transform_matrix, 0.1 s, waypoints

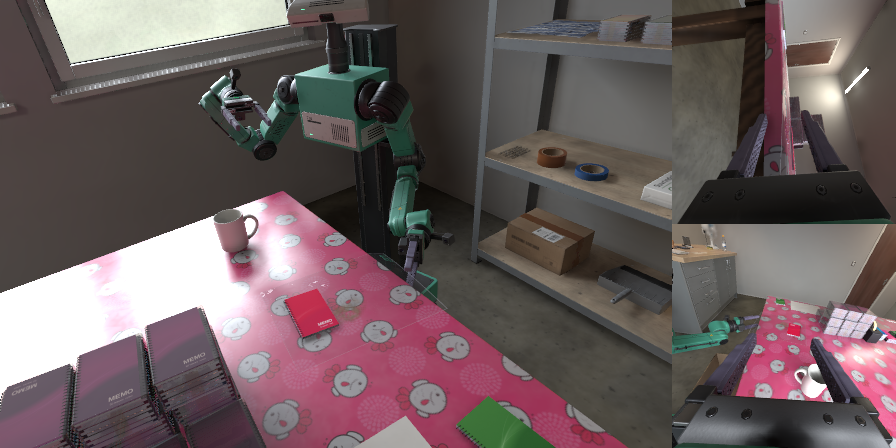R 352 -61 1047, 29 92 -25, 96 -27 11, 80. L 363 463 758, 89 45 -4, 3 2 100, 50. Camera 1006 926 1393, -58 -63 -51, -68 72 -11
right matrix: -0.030 0.956 0.292 0.352 0.275 -0.273 0.922 -0.061 0.961 0.108 -0.254 1.047; gripper: 0.080
left matrix: -0.448 0.033 0.893 0.363 0.894 0.018 0.448 0.463 -0.001 0.999 -0.038 0.758; gripper: 0.050

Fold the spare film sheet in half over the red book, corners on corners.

right matrix: -0.032 0.956 0.292 0.352 0.274 -0.272 0.922 -0.061 0.961 0.109 -0.254 1.047
left matrix: -0.451 0.042 0.892 0.364 0.893 0.024 0.450 0.462 -0.002 0.999 -0.048 0.759
